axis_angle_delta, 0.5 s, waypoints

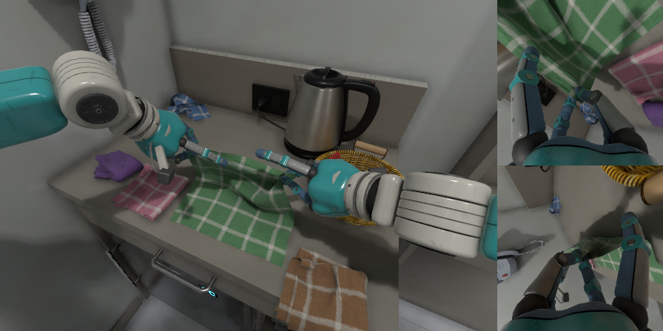R 462 12 244, 56 69 -46, -80 33 -49, 0, tips 0 -4 124, 76 0 122, 0 4 127, -75 0 122. L 495 210 239, 53 -23 -82, -80 18 -57, 0, tips 0 -1 123, 76 0 122, 0 -9 126, -83 0 119. Base. Head 13 41. Camera 158 18 533, 73 16 -66, 22 -98 0

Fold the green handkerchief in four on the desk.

right position: -1.3 0.0 -1.1; rotation: -0.45 -0.48 0.75 13.9; gripper: 0.1; thumb: 0.0 2.1 -1.4; index: 0.0 0.0 0.0; middle: 0.0 -3.4 -2.3; ring: 0.0 0.0 0.0
left position: -2.2 0.1 -1.4; rotation: -0.24 -0.97 0.10 10.5; thumb: 0.0 -1.4 -1.0; index: 0.0 0.0 0.0; middle: 0.0 2.7 -1.8; ring: -0.2 0.0 -0.1
base: 0.0 0.0 0.0
head: 0.1 0.1
